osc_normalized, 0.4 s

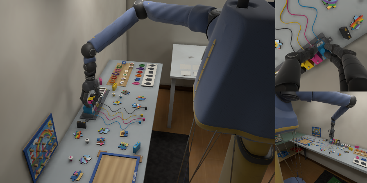R 779 -263 908, 5 5 -100, 63 78 7, 19, tips 0 -21 177, 15 20 178, -15 20 178. Base. Camera 265 1012 1842, 14 -84 -53, -99 -17 1

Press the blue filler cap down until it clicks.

[-0.050, -0.011, 0.084, 0.068, -0.055, 0.000, 0.76, 0.000, 0.000, 0.000, 0.000, 0.000, 0.000, 0.000, -0.007, -0.001, 0.000, 0.000, 0.000]
